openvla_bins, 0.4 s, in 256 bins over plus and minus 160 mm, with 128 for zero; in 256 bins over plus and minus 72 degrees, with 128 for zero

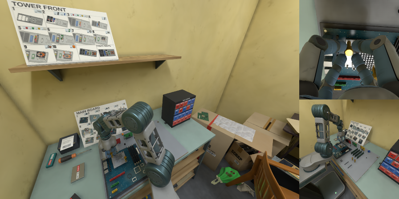R -265 366 685, 0 88 48, 98 9 -17, 20, tips 0 -20 157, 20 0 157, 0 20 157, -20 0 157. Base. Camera 738, 0 -88 -48

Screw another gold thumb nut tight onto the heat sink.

128 126 127 128 99 112 38 128 127 128 128 128 128 128 129 128 128 128 128 128 128 128
